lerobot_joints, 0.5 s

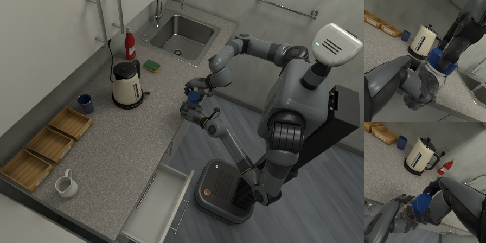R joints 61 38 -55 118 -143 106 -93, 457 3 1095, 0 0 -100, 98 -21 0, 56, tips 16 12 124, 27 83 125, 6 86 125, -15 77 121. L joints -19 20 -42 119 -30 -24 111, 455 -2 1007, 37 -84 -40, -91 -41 1, 67, tips 17 -6 125, 28 -92 126, 6 -87 125, -16 -89 121. Torso joints 787. Camera 301 746 1950, 14 -55 -82, -90 -41 12
{"right_j1.pos": 60.6, "right_j2.pos": 37.8, "right_j3.pos": -55.2, "right_j4.pos": 118.0, "right_j5.pos": -142.9, "right_j6.pos": 106.3, "right_j7.pos": -93.5, "right_grip.pos": 59, "right_thumb_x.pos": 15.7, "right_thumb_y.pos": 11.5, "right_thumb_z.pos": 123.5, "right_index_x.pos": 26.8, "right_index_y.pos": 82.9, "right_index_z.pos": 124.9, "right_middle_x.pos": 5.6, "right_middle_y.pos": 85.9, "right_middle_z.pos": 124.6, "right_ring_x.pos": -15.3, "right_ring_y.pos": 77.2, "right_ring_z.pos": 121.0, "left_j1.pos": -18.9, "left_j2.pos": 20.4, "left_j3.pos": -41.8, "left_j4.pos": 118.5, "left_j5.pos": -30.2, "left_j6.pos": -24.1, "left_j7.pos": 110.9, "left_grip.pos": 70, "left_thumb_x.pos": 16.8, "left_thumb_y.pos": -6.2, "left_thumb_z.pos": 125.3, "left_index_x.pos": 27.6, "left_index_y.pos": -91.6, "left_index_z.pos": 126.3, "left_middle_x.pos": 5.6, "left_middle_y.pos": -87.4, "left_middle_z.pos": 124.7, "left_ring_x.pos": -16.4, "left_ring_y.pos": -89.2, "left_ring_z.pos": 121.2, "t1.pos": 786.7}

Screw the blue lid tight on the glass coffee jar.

{"right_j1.pos": 83.3, "right_j2.pos": 29.6, "right_j3.pos": -74.6, "right_j4.pos": 97.0, "right_j5.pos": -117.7, "right_j6.pos": 116.0, "right_j7.pos": -43.9, "right_grip.pos": 43, "right_thumb_x.pos": 21.9, "right_thumb_y.pos": 51.5, "right_thumb_z.pos": 112.6, "right_index_x.pos": 24.9, "right_index_y.pos": 56.2, "right_index_z.pos": 119.9, "right_middle_x.pos": 5.6, "right_middle_y.pos": 69.1, "right_middle_z.pos": 121.6, "right_ring_x.pos": -15.5, "right_ring_y.pos": 77.0, "right_ring_z.pos": 121.0, "left_j1.pos": -19.0, "left_j2.pos": 20.3, "left_j3.pos": -41.9, "left_j4.pos": 118.6, "left_j5.pos": -30.5, "left_j6.pos": -24.3, "left_j7.pos": 110.9, "left_grip.pos": 54, "left_thumb_x.pos": 19.8, "left_thumb_y.pos": -41.1, "left_thumb_z.pos": 122.2, "left_index_x.pos": 28.6, "left_index_y.pos": -74.6, "left_index_z.pos": 127.3, "left_middle_x.pos": 4.6, "left_middle_y.pos": -75.4, "left_middle_z.pos": 123.7, "left_ring_x.pos": -17.4, "left_ring_y.pos": -82.3, "left_ring_z.pos": 121.2, "t1.pos": 786.5}
